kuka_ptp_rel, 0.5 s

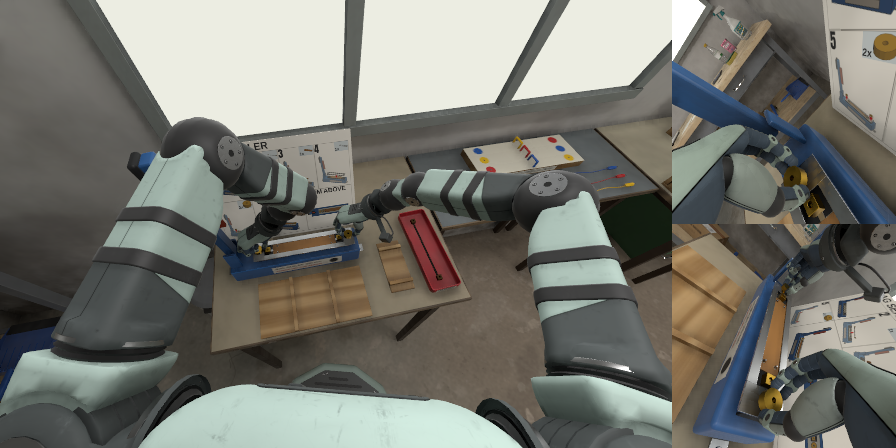R joints 93 16 51 77 15 -19 -97, 522 -1 106, -1 1 -100, 15 99 0, 20, tips 13 23 105, 20 56 105, 5 55 105, -9 34 56. L joints 105 -4 22 87 61 -28 96, 455 242 106, 0 1 -100, 33 -94 -1, 20, tips 12 -23 105, 20 -54 105, 5 -57 106, -8 -34 55. Torso joints 839. Base. Head 4 57. Camera 128 6 759, 54 4 -84, 7 -100 0

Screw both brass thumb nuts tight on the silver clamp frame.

R: PTP_REL {A1 -2.15, A2 3.67, A3 6.17, A4 12.53, A5 6.73, A6 30.61, A7 24.72}
R: GRIP(2.9)
R: SET_thumb({thumb_x 2.1, thumb_y 16.4, thumb_z -5.5})
R: SET_index({index_x -0.9, index_y -9.3, index_z -2.4})
R: SET_middle({middle_x 0.0, middle_y -8.5, middle_z -3.2})
R: SET_ring({ring_x 0.0, ring_y 0.1, ring_z -4.5})
L: PTP_REL {A1 4.31, A2 -1.99, A3 -3.79, A4 15.58, A5 -8.12, A6 22.99, A7 -12.55}
L: GRIP(2.3)
L: SET_thumb({thumb_x 0.7, thumb_y -11.8, thumb_z -4.6})
L: SET_index({index_x -1.4, index_y 3.4, index_z -1.8})
L: SET_middle({middle_x -0.2, middle_y 8.7, middle_z -3.2})
L: SET_ring({ring_x 0.0, ring_y 0.0, ring_z -3.1})
SET_torso({t1 3.2})
